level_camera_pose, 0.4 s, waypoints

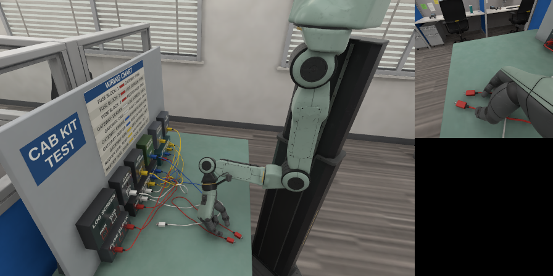R 93 792 578, 57 80 -20, -60 23 -77, 16, tips 20 31 149, 21 81 150, 8 52 89, -13 48 80. Base. Camera 816, 2 53 85, 100 -4 0
R523698395557580480440523423016t500500500i500500500m500500500r500500500 B500500500

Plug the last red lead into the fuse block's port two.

R524693395553581475439516422016t501501500i500501500m500501500
